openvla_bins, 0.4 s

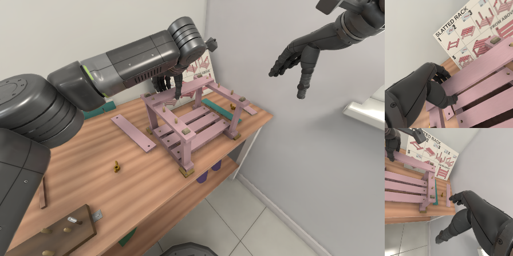R 251 -123 375, -3 70 71, -17 -71 69, 96, tips 15 -12 123, 21 106 124, 4 106 125, -13 107 122, -28 104 102. L -74 -132 516, -4 66 75, 61 61 -50, 45, tips 16 -17 124, 21 -77 125, 4 -77 125, -12 -77 121, -28 -72 109. Base. Camera 1261, 3 -70 -71

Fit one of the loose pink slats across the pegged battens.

128 128 128 128 128 128 255 128 128 128 128 128 128 128 128 128 128 128 128 128 128 128 128 125 126 128 128 128 139 128 138 129 128 120 128 128 121 128 128 123 128 128 123 128 128 128 128
